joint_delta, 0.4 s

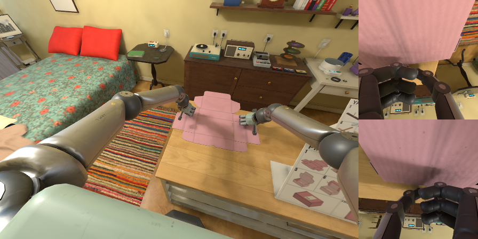R joints 74 24 -106 44 -33 -8 11, 803 -275 838, 55 1 -84, -17 98 -10, 0, tips 0 1 144, 23 11 108, 0 11 108, -23 11 108. L joints 73 13 -99 42 -41 -18 15, 793 149 843, 52 0 -85, 16 98 10, 0, tips 0 0 145, 23 -11 108, 0 -12 108, -23 -11 108. Torso joints 803. Base. Head 15 49. Camera 129 20 1528, 63 17 -76, 26 -97 0

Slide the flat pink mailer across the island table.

R483478498456515517489500t500498501i500500500m500500500r500500500 L488481495461518512485500t500500500i500500500m500500500r500500500 B500500500
